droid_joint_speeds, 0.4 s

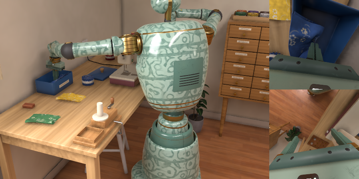R joints 120 52 -96 116 -114 112 -153, 464 -227 228, 0 0 -100, 1 100 0, 110. L joints 87 72 -84 71 111 -91 -18, 514 578 65, 5 7 -100, 70 70 8, 2. Torso joints 224. Base. Camera -1335 834 804, 83 -37 -41, -40 -92 0

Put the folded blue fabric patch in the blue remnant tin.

[0.00, 0.00, 0.00, 0.00, 0.00, 0.00, 0.00, 0.00, -0.17, -0.17, 0.02, -0.33, -0.28, 0.43, -0.26, 1.00, 0.000, 0.000, 0.000, 0.000]
